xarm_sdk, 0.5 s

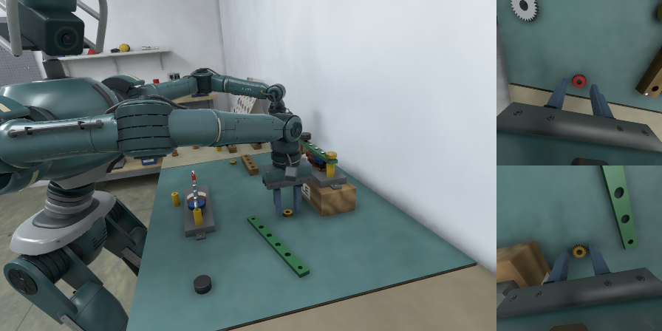R 563 2 19, 0 0 -100, -93 -38 0, 37. L 513 452 37, 0 0 -100, -93 -38 0, 42. Base. Camera 593 -595 384, -18 91 -37, 98 16 -8
right.set_servo_cartesian([563.4, 2.4, 19.5, -180.0, 0.0, -68.0])
right.set_gripper_position(288)
left.set_servo_cartesian([513.0, 452.0, 37.4, 179.8, -0.2, -67.8])
left.set_gripper_position(323)
base.move(0.0, 0.0, 0.0)

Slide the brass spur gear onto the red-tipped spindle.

right.set_servo_cartesian([562.8, 3.1, 14.2, -179.9, -0.1, -68.4])
right.set_gripper_position(3)
left.set_servo_cartesian([512.9, 452.0, 37.4, 179.8, -0.2, -67.8])
